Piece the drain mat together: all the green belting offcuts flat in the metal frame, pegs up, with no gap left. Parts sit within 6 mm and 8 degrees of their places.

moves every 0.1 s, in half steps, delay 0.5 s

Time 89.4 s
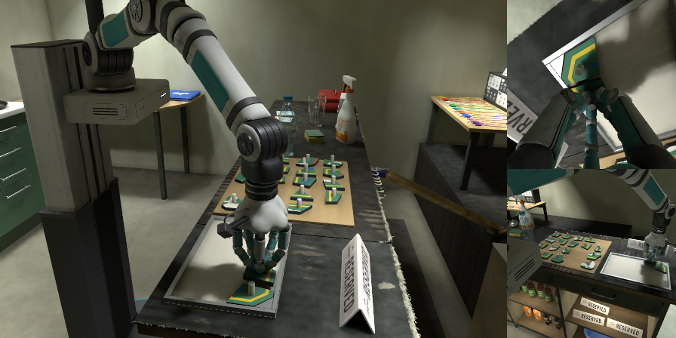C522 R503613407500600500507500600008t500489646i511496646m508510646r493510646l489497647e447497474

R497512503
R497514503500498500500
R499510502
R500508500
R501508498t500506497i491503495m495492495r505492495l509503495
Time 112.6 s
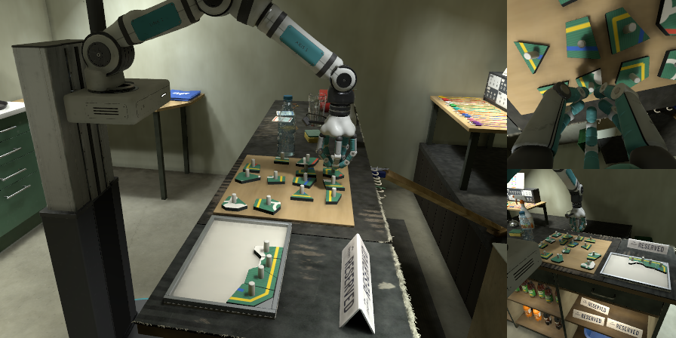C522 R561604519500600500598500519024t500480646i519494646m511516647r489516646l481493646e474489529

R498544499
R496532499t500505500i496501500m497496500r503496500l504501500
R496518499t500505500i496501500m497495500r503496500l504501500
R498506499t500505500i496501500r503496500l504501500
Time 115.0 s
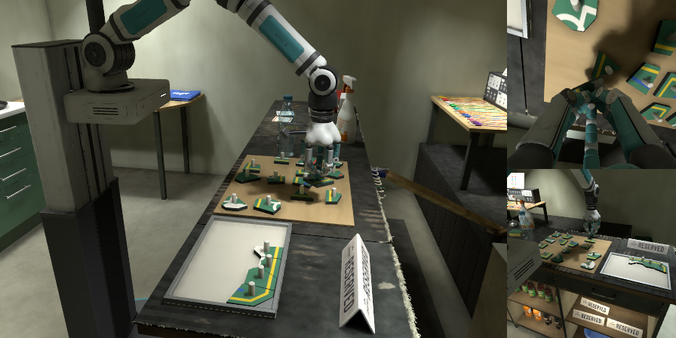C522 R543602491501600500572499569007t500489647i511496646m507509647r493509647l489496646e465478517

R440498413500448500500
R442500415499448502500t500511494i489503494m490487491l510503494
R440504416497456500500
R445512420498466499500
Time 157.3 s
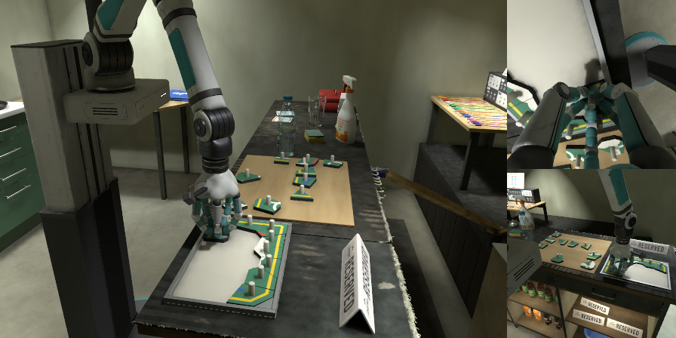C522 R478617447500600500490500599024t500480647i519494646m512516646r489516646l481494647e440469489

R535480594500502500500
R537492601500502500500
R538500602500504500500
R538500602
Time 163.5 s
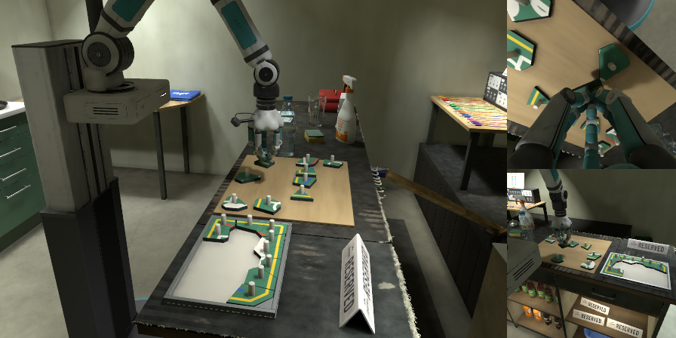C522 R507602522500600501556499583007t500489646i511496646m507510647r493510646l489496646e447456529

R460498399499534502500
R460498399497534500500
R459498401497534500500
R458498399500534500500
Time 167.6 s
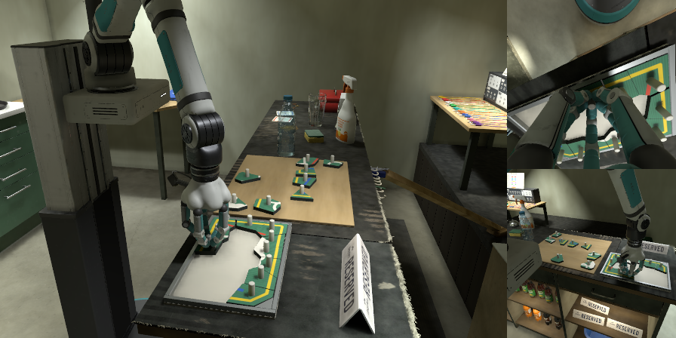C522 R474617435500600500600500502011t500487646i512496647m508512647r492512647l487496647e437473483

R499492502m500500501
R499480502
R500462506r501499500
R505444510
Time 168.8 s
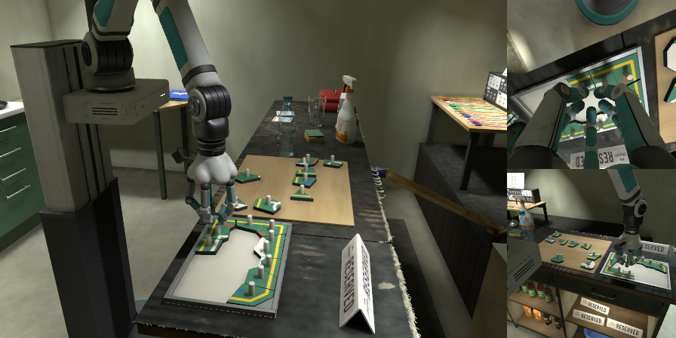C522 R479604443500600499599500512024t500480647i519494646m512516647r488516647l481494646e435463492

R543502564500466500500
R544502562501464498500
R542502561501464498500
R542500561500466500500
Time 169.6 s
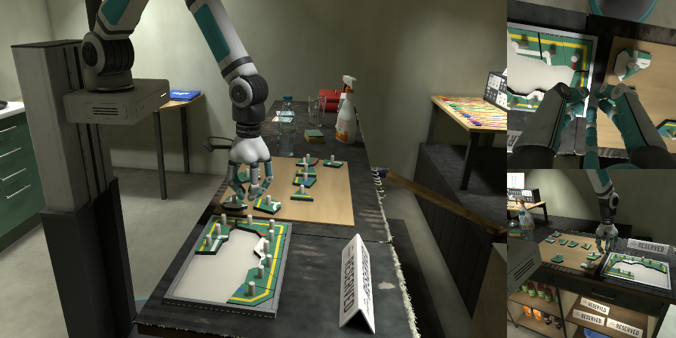C522 R498604468500600500581500558024t500480647i519494646m512516647r488516647l481494646e443462503

R513498522500490500500
R505498507
hold
hold
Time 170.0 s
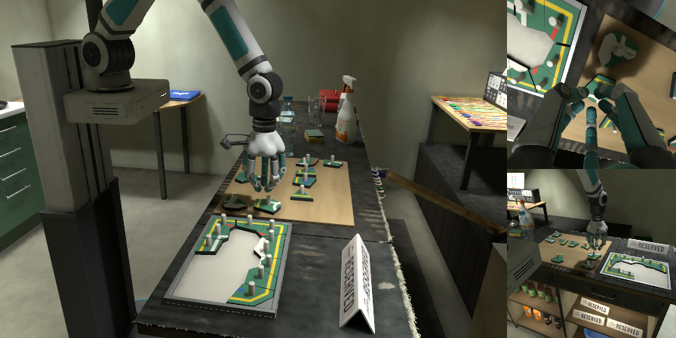C522 R507604480500600500565500576024t500480647i519494646m512516647r488516647l481494646e448463510

hold
hold
hold
R497500497
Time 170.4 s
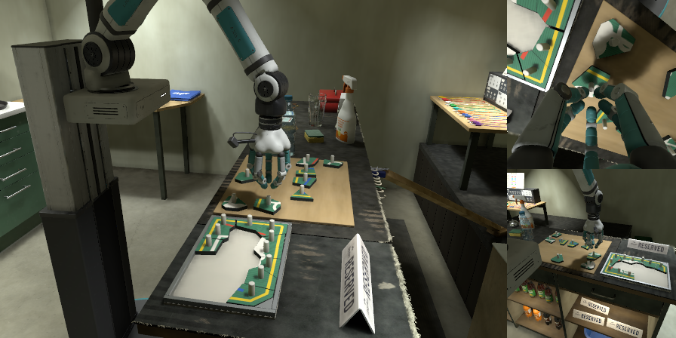C522 R510604484500600500560501580024t500480647i519494646m512516647r488516647l481494646e450464512

hold
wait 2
R497518503
R497540503t500502500i499500500m499498500r501499500l501500500
R499550502t500506500i496501500m497495500r503496500l504501500
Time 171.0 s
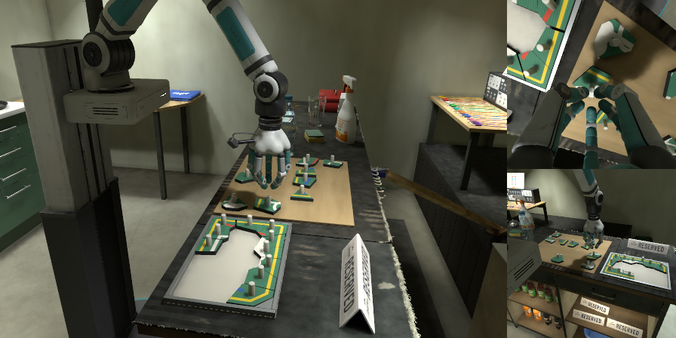C522 R510605484500600500560500580024t500480647i519494646m512516647r488516647l481494646e450464512

R498544499501500498500
R497532500t500506499i496501500m496495499r503496500l505501500
R497518500t500506499i496501500m496495499r503496500l505501500
R497508500t500505500i496501500m496496500r503496500l505502500
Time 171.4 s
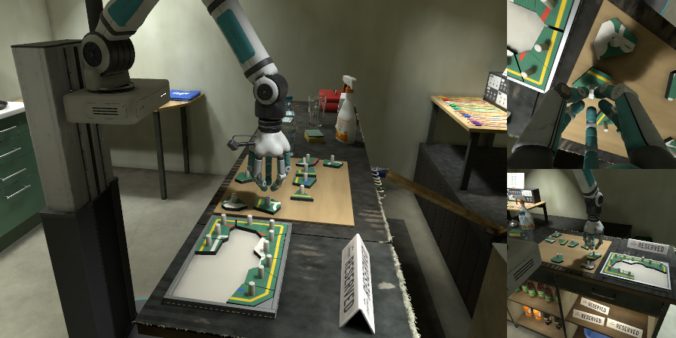C522 R510609484500600500560500580023t500481647i519494646m512516647r488516647l481494646e452466511

Rt500499500i496501500m499500500r503495500l505502500
Ri495501500m500500499r501499499l506502499
Rt500499499i495502500l501500499
R497498500t500503499i498501498m497496498r503496497l504501498
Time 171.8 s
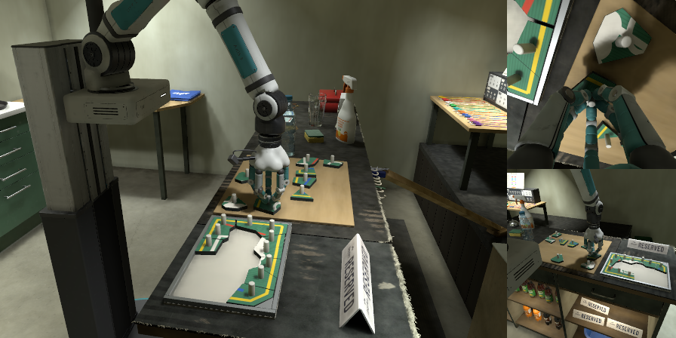C522 R510616484500600500560500580011t500488647i514495646m508511647r491512647l486495647e456471509

R497486500t500506497i493502495m494492496r506491495l508503495
R497472500t500508496i491503493m493490494r508489494l511504494
R494452495
R489438485i491503495
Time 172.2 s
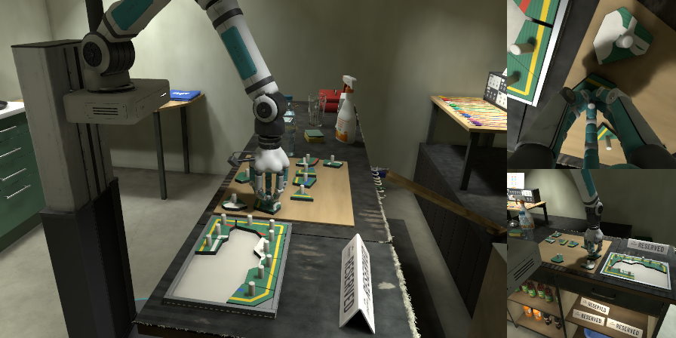C522 R510617484500600500560500580011t500487647i512496648m508511647r492511648l488496648e456471509

R476442461m494492495
R463458436m493491494l511504494
R455476418t500508496i489504494m492490493r508489493l512504493
R451488410t500509495i488505492m491489492r509488491l513505492
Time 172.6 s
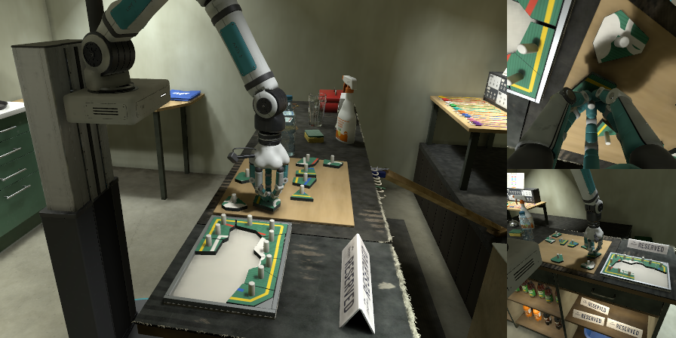C522 R509611484500600500560500580008t500488646i511496646m507509647r493509647l489496647e453467510

R448496407
R447500409i488505493
R447500409t500508496i490504494m492491493r507490493l511504493
R448498407t500507496i492503495m493492494l510504494
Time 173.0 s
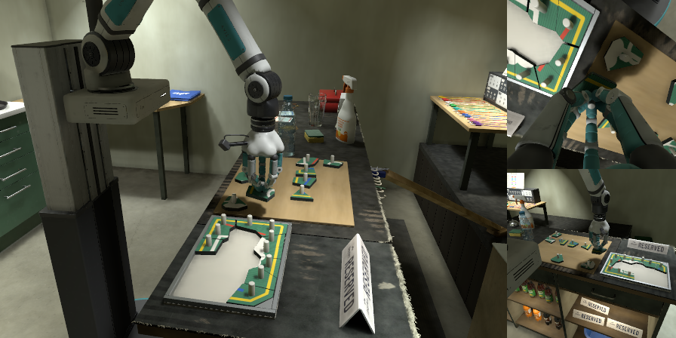C522 R503602472500600500560499580007t500488646i511496647m507509647r493509647l489496647e446462506

R447498409t500507497i492503496r506491494l509503495
R448498410
R448504410
R452514415
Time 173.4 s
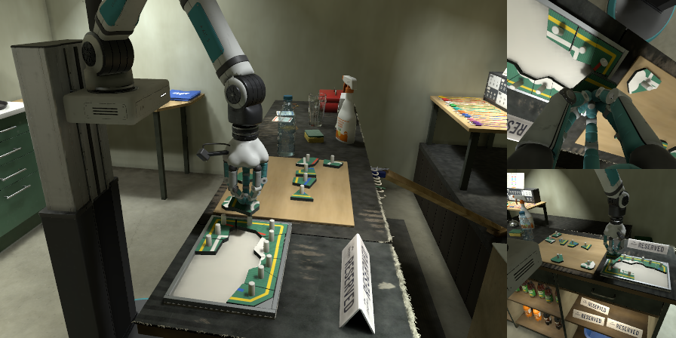C522 R493602454500600501560499580007t500488646i511496647m507509647r494509647l489496647e442463499

R461528432
R473542455r507491494l510504494
R484542478t500508495i490504494m492490493r508489492l511504493
R494530495t500509495i489504494l513504493
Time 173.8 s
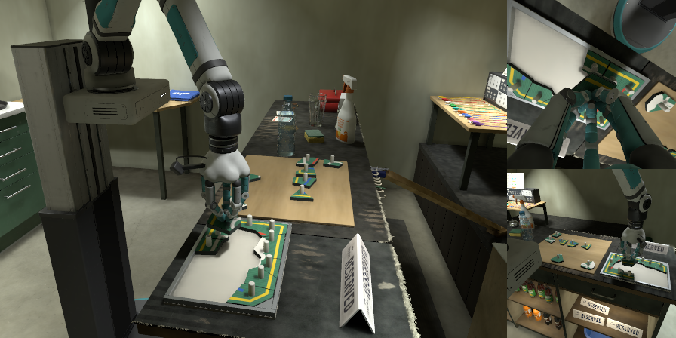C522 R481602431500600501560499580007t500488647i512496647m507509647r493509647l489496647e435468487

R499514502i490504494l511504493
R499502504t500507497i493503496m493492495r506491494l509503495
hold
Rt501507496m493492494
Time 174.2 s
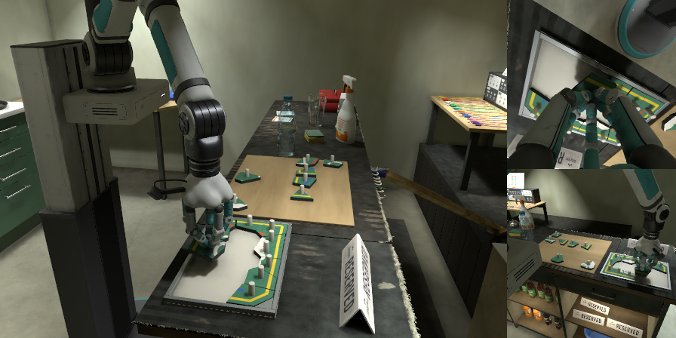C522 R475611420500600501560499580007t500488647i512496647m507509647r493509647l489496647e435475479

Rr507491494
hold
hold
R499496504
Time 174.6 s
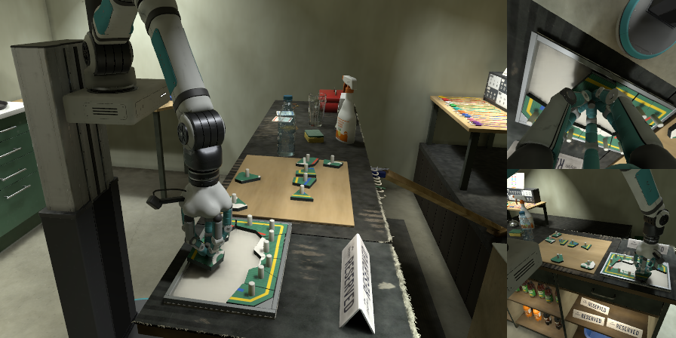C522 R475613420500600500560500580007t500488647i512496647m507509647r493509647l489496647e435477478

hold
hold
hold
R497504503
R499512504
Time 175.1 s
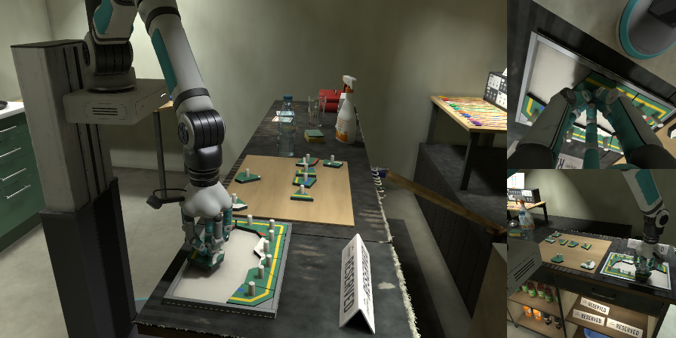C522 R475613420500600500560500580007t500488647i512496647m507509647r493509647l489496647e435477478

R500514503
R499512502
R495510503
R493508505t501506497i495502497m495493495r505493495l507502496
R495504506t500502499i498501499m498498499r502497499l502501499
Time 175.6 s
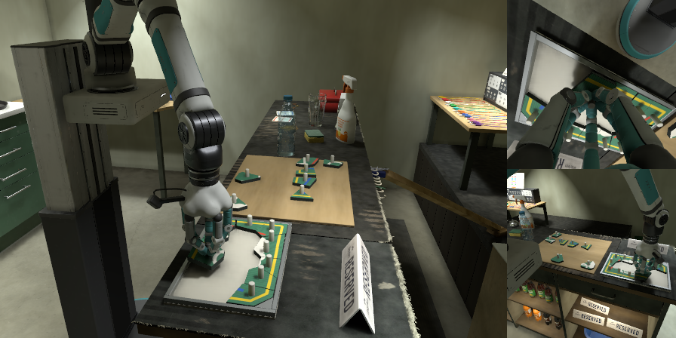C522 R475614420500600500560500580007t500488647i512496647m507509647r493509647l489496647e436477478

R496502505t500499500i501500500m501500500r500501500l499500500
R497500503m501500500
Rt500499500i501500500m501501500r500501500
Rt500499500i501500500l499500500
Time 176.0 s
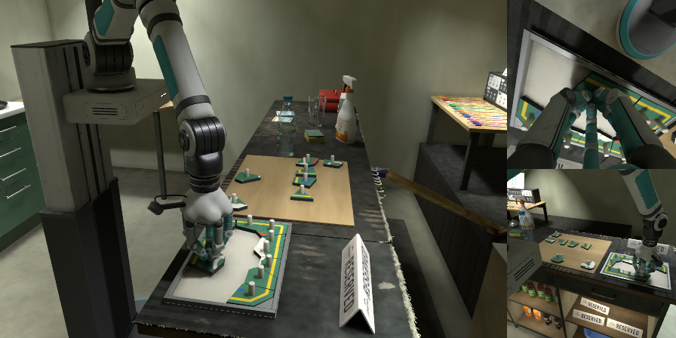C522 R475616420500600500560500580007t500488647i512496647m507509647r493509647l489496647e436479477

Rt500497499i503499499m502503499r498502499l497499499
Rt500494499i506498499m504505499r495506498l493498499
Rt500494500i506498500r495507498
Rm502504500r497505499
R499496502r499502500l498500500
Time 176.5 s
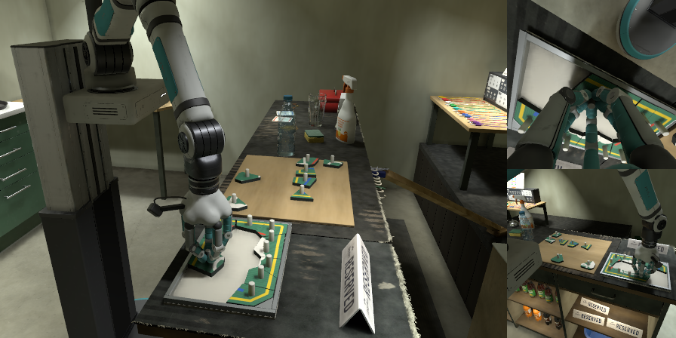C522 R475617421500600500560500580011t500486647i513496647m508511647r492511648l487495648e436479477

R499484502r500500501
R499466504
R505446512
R514436523500498500500
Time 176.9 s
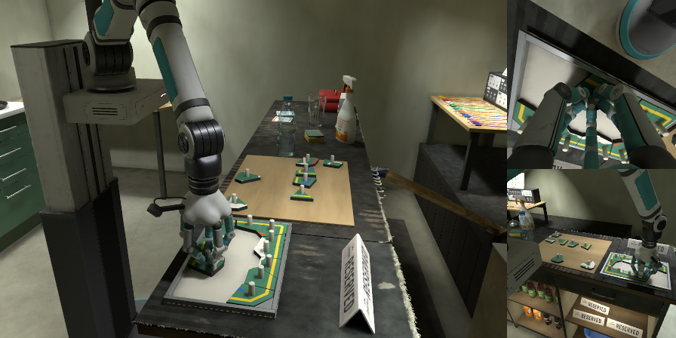C522 R475617421500600500560500580024t500480647i518494647m512515646r488517646l481494646e436479477

R532444546500492500500
R550462570500486500500r500499500
R561482585500482500500
R564494591500480500500
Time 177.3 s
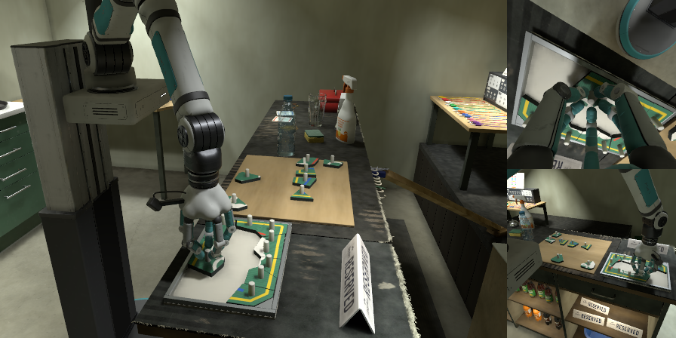C522 R476611421500600500560500580025t500480647i519494647m512516646r488517647l481494646e435475479

R565500593500480500500
R563500592500480500500
R564498591500480500500
R564500591501480498500
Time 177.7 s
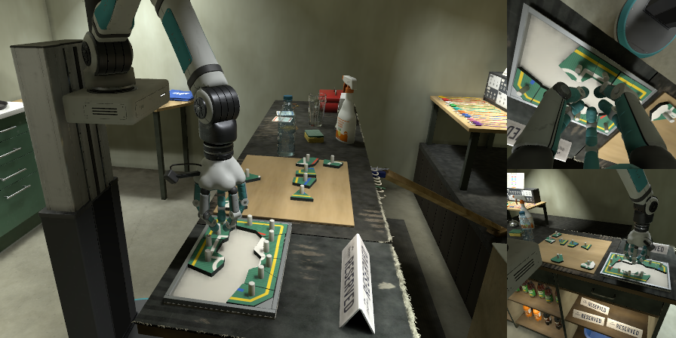C522 R485603435500600500552500585024t500480647i519494647m512516646r488516647l481494646e438468489

R564502591501478498500
R564502591501478498500
R564500591500480500500
R564500591500480500500
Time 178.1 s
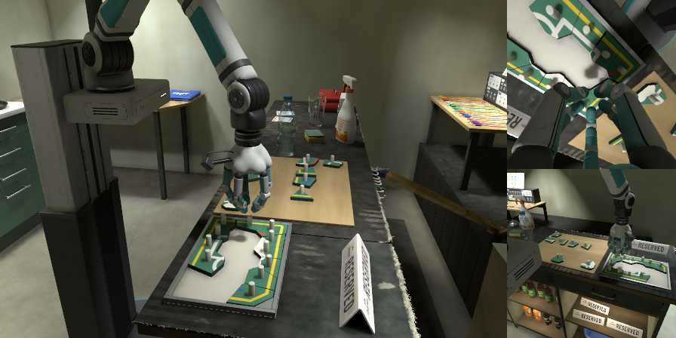C522 R500603454499600499539501592024t500480647i519494647m512516646r488516647l481494646e445466498

R566500589501480498500
R564500588501480498500
R560500584501480498500
R555500577501482498500
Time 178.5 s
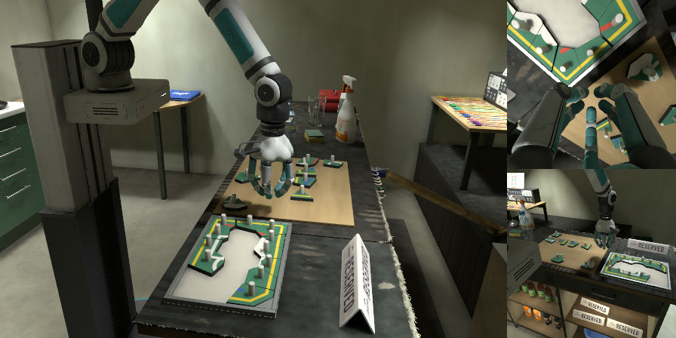C522 R512604472500600500526500597024t500480647i519494647m512516646r488516647l481494646e450467505

R541500557501486498500
R524498534500490500500
R509498514
hold
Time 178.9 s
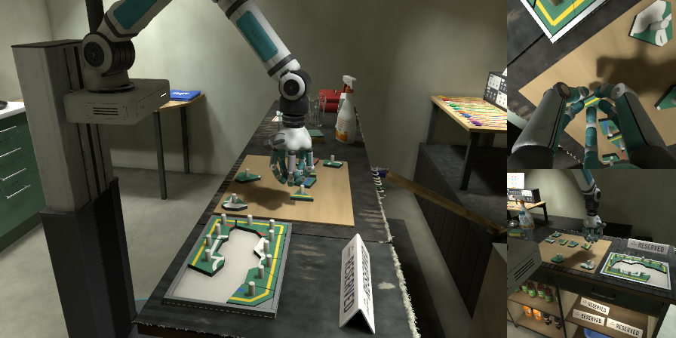C522 R528604493500600499509501600024t500480647i519494647m512516646r488516647l481494646e459470517

hold
hold
hold
hold
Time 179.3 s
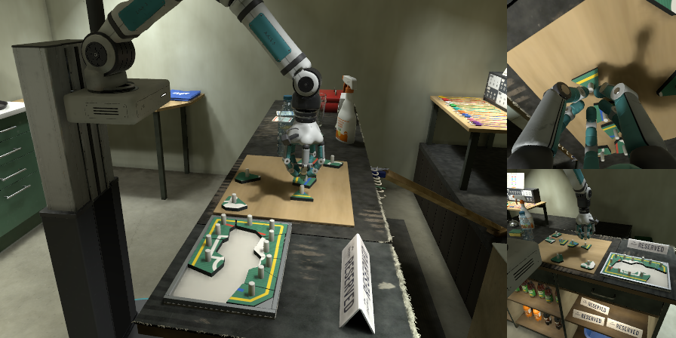C522 R535604502500600499501501600024t500480647i519494647m512516646r488516647l481494646e462472521

R497498497
R495498496
hold
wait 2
R500520500
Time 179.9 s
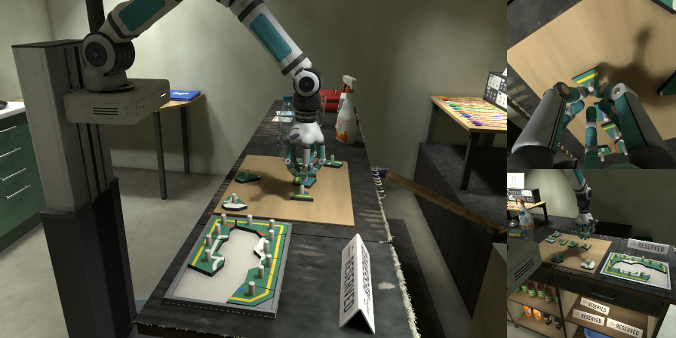C522 R535604502500600499501501600024t500480647i519494647m512516646r488516647l481494646e462473521

R500542500503500500500t500502500i498501500m499499500r501499500l501500500
R498550499t500505500i495502500m497496500r503496500l505501500
R498544499t500505500
R497532500498500499500t500505500i494502500m497496500r504496500l505501500
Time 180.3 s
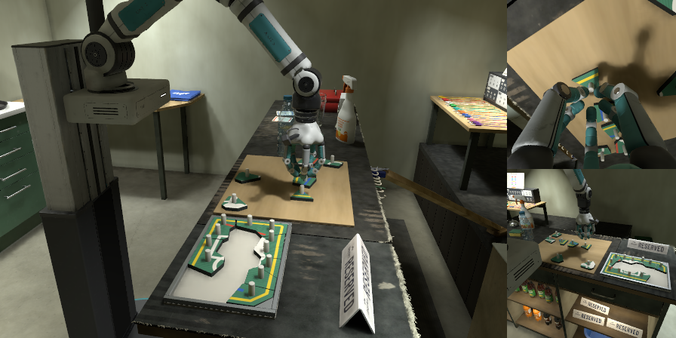C522 R535604502500600499501501600024t500480647i519494647m512516646r488516647l481494646e462473521

R497518500t500505500i494502500m497496500r504495500l505502500
R496508499t500505500i494502500m497496500l505502500
Rt500506500i494502500m497495500r504495500l505502500
Rt500501499i497501498m499499499r502498498l502501499
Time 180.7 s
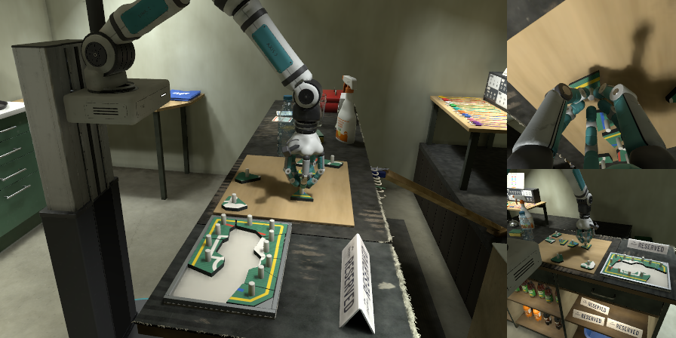C522 R535613502500600501501499600019t500483647i517495647m510515647r489514647l483494647e465477520

Rt500504497i493502495m497495496r505493495l506502496
R497498500t500507495i488503492m494491493r508489492l510503493
R498484499t500510494i486504491m492489492r509488491l513504492
R498468499l512504493
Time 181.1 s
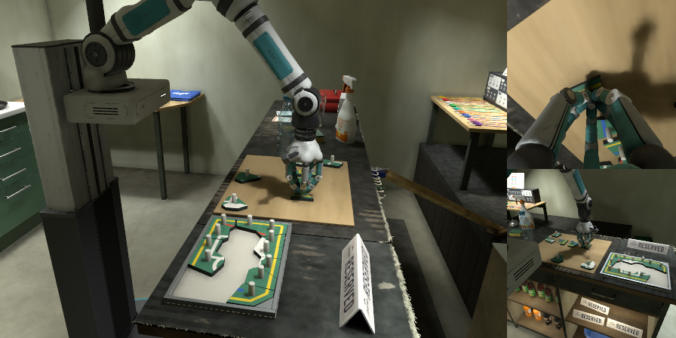C522 R535617502500600500501500600010t500488647i512496648m508511647r492511648l487496647e467480519

R492448493500504500500t500509495
R486436483500508500500i487505492
R469444457500520500500
R451460431500532500500
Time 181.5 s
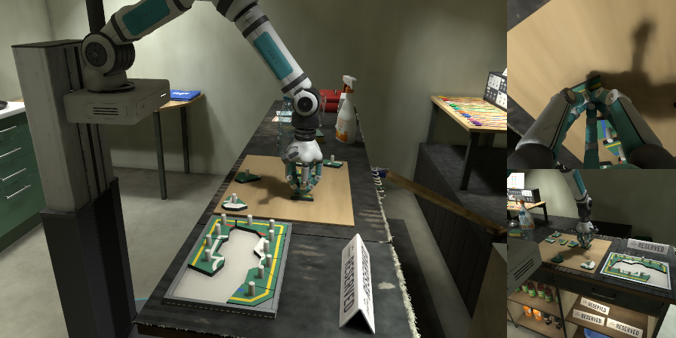C522 R535616502500600500501500600008t500488647i511496647m507510646r493510647l489496646e466479520

R440478416502540501500
R437492411502546501500
R436498409500548500500
R436498409500548500500
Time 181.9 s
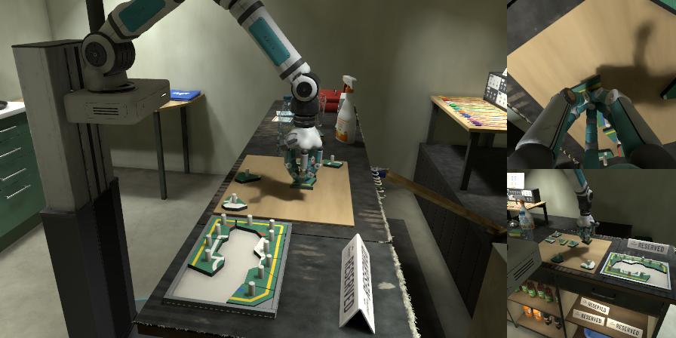C522 R532605497500600500509500600007t500489646i511497647m507510646r493510647l489496646e460472519

R436498409499546502500
R434498408499546502500
R436498409499548502500
R434498411500548500500
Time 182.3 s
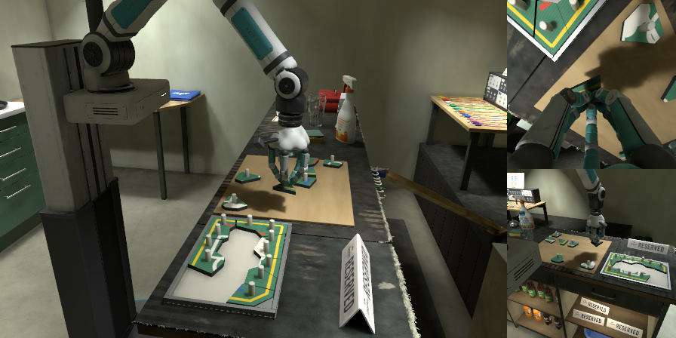C522 R519602479500600501541499591007t500489646i511497647m507510646r493510647l489496646e453468510

R434500411500546500500
R436500409499546502500
R437498411499548502500
R437498411497548500500
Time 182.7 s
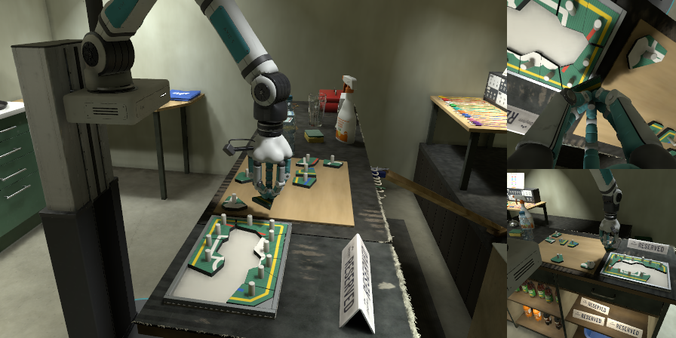C522 R505602459500600501570500571007t500489646i511497647m507510646r493510647l489496646e447467500

R436498412497546500500
R436498412500546500500
R436504412500542500500
R438512416499534502500
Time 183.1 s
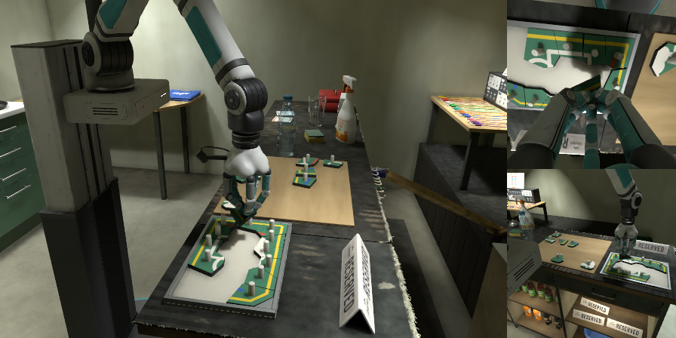C522 R492602439500600501591500542007t500489646i511497647m507510646r493510647l489496646e441469491

R450528433499522502500
R464544453
R480544477498502499500
R494534495
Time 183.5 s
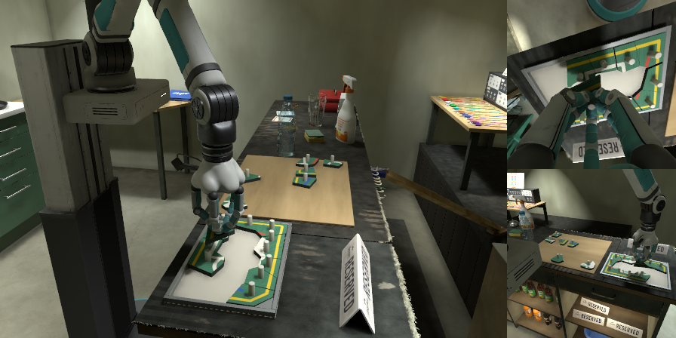C522 R479603419500600501600499509007t500489646i511497647m507510646r493510647l489496646e434472481

R499516504
R499504504499500502500
hold
hold
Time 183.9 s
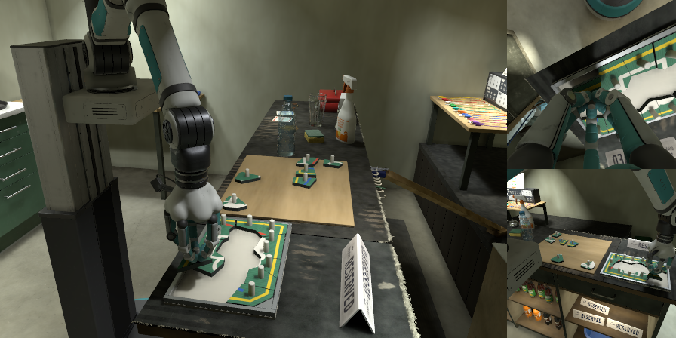C522 R471611408500600501600500499007t500489646i511497647m507510646r493510647l489496646e432480473

hold
hold
R499496504
R498496506
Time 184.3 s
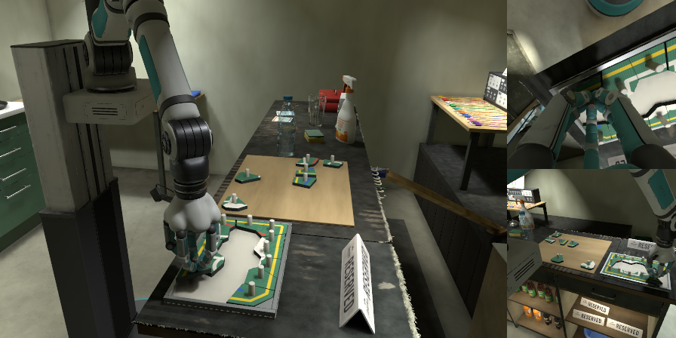C522 R471613408500600500600500499007t500489646i511497647m507510646r493510647l489496646e433482473

R498496506
hold
Rm492491493r508488492l512503493
hold
R499500502
R499506504500502500500
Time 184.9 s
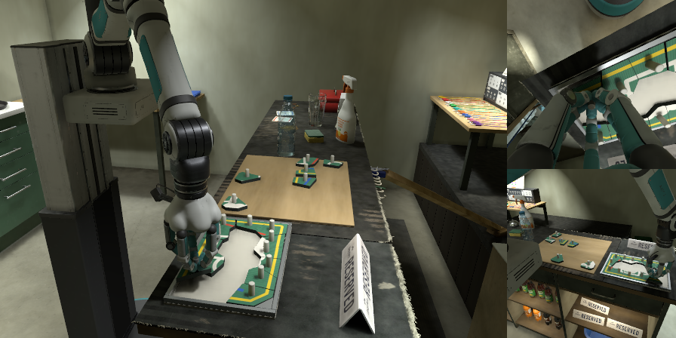C522 R471613408500600500600500499007t500489646i511497647m507510646r493510647l489496646e433482473

R499512504
R497512503
R497510503
R496508505
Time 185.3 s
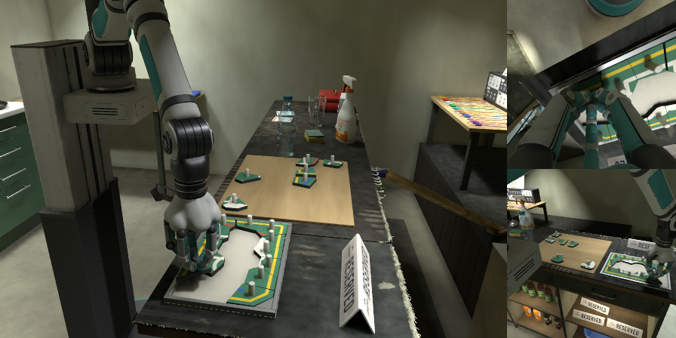C522 R471614408500600500600500499007t500489646i511497647m507510646r493510647l489496646e433482473

R495506506t500505498i493503496m496495497r505493496l506502497
R495504503t500501500i499500500m500499500r500499500l501500500
Rt500499500i501500500m500501500r500501500l499500500
Rm500501500
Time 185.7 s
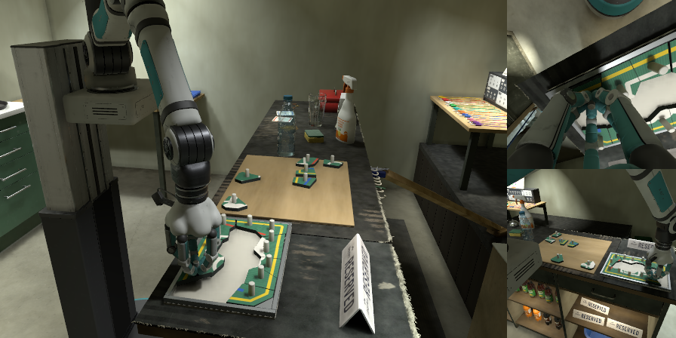C522 R471617408500600500600500498007t500489646i511497647m507510646r493510647l489496646e433484472

Rt500499499i501500499m500501499r500501499l499500499
Rt500499499r499501499
Rt500495499i504498499m503503499r497503499l495498499
Rt500493500i508497499m505506499r495506499l493498500
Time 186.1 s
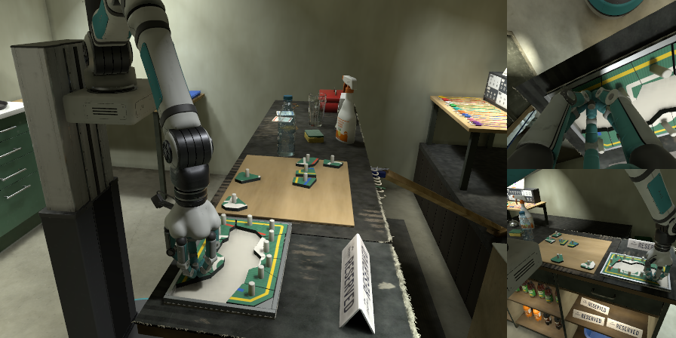C522 R470618409500600500600500498010t500488647i512496648m508511647r492511648l488496647e433484472

Ri506497500m505505500r496505500l494498501
Ri504499501m502503501r498503501l497499501
R499486504
R499470504
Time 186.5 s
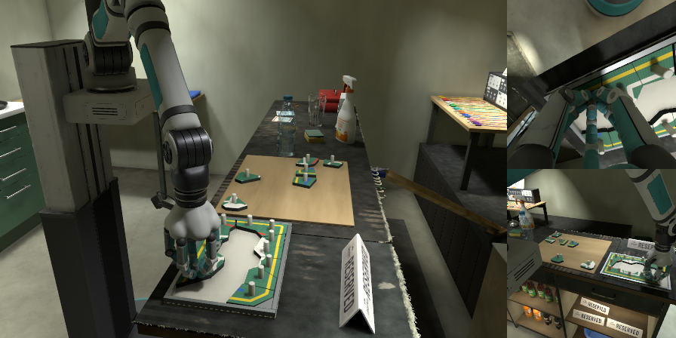C522 R470618409500600500600500498013t500486646i513496647m508512646r491512647l486496646e433484471

R502450510498502499500
R508436518500504500500
R521440542500506500500r500500499
R534454567500510500500
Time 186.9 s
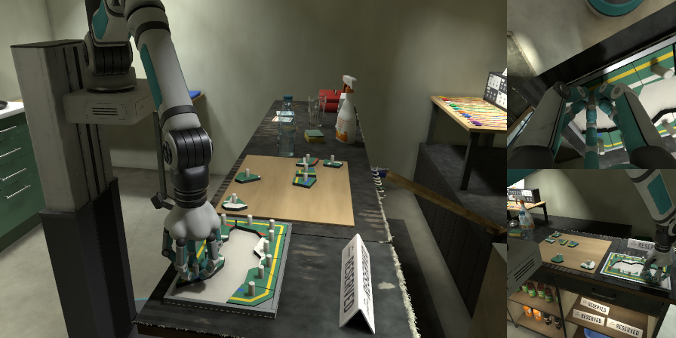C522 R470617409500600500600500498025t500480646i519494647m512517646r488517647l481494646e433484472

R544474586500516500500
R549488593500518500500
R549496596501518498500
R549498596501518498500
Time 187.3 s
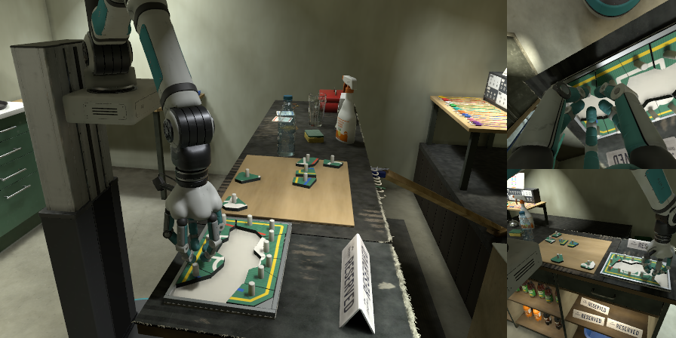C522 R472607411500600500600500496025t500480646i519494647m512517647r488517647l481494646e432478475

R549500599502520501500
R551500597500520500500
R549500596501518498500
R549498596501518498500
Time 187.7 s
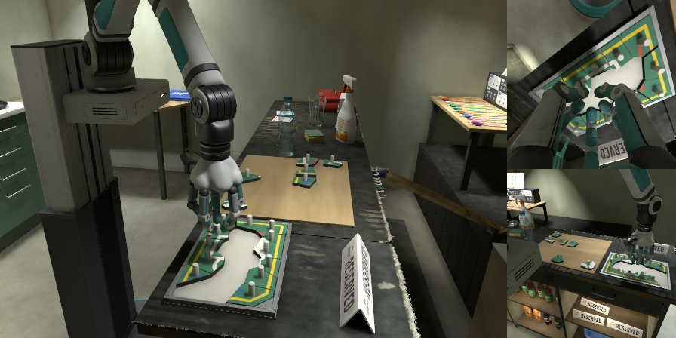C522 R483603432500600500599500483025t500480646i519494647m512517647r488517646l481494646e436468488

R550498594501520498500
R549500596500520500500
R549500596500518500500
R549500596501518498500
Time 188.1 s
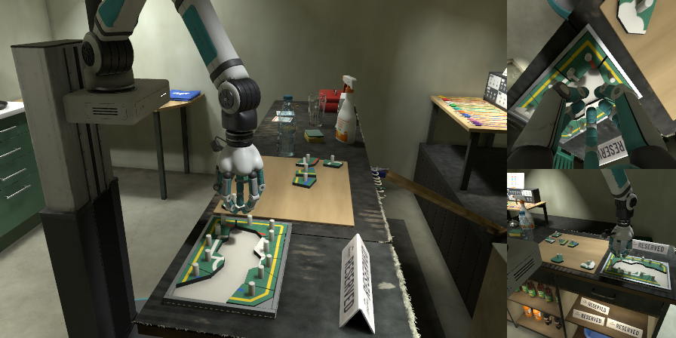C522 R494603453500600500595500469025t500480646i519494647m512517647r488517646l481494646e442465497

R549498593501518498500
R549498593503518500500
R550500594503520500500
R550500594501520498500
